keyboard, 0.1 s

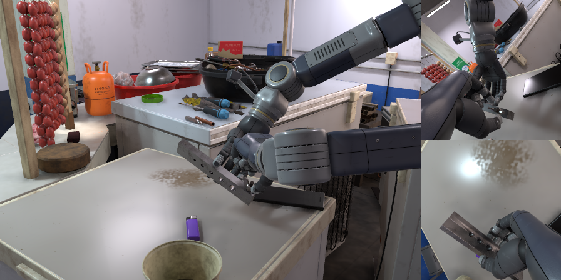R 11 305 726, -53 33 -78, -23 83 50, 26, tips 16 27 124, 20 67 125, 3 67 126, -13 67 122, -28 64 109. L 80 301 661, -20 85 48, 8 50 -86, 12, tips 15 -28 124, 15 -66 126, 6 -43 74, -10 -40 66, -21 -39 60. Camera 402, 0 32 95, 100 0 0

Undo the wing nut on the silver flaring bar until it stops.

R> x15 L> f4 w3
